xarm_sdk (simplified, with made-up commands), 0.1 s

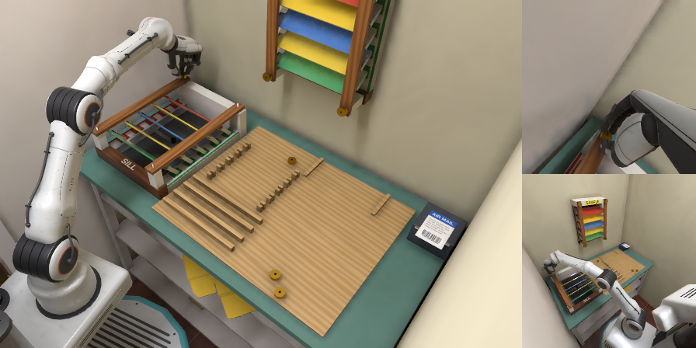R 867 123 150, 9 9 -99, 100 -2 9, 17, tips 20 49 175, 33 85 178, 9 90 177, -15 60 79, -31 59 72. Base. Camera -261 -710 1034, 64 28 -72, 42 -91 2
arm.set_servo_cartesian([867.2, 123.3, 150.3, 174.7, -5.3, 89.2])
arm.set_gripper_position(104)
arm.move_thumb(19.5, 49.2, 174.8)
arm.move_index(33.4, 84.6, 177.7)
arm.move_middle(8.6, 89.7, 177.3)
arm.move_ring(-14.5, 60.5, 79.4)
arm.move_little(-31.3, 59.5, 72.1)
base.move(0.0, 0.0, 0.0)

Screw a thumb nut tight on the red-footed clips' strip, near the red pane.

arm.set_servo_cartesian([867.8, 121.0, 151.2, 175.4, -5.7, 81.7])
arm.set_gripper_position(10)
arm.move_thumb(24.8, 78.5, 163.8)
arm.move_index(30.3, 68.9, 172.0)
arm.move_middle(8.0, 72.8, 170.2)
arm.move_ring(-14.8, 60.5, 79.7)
arm.move_little(-30.8, 59.4, 72.0)
base.move(-0.1, -0.1, 0.0)
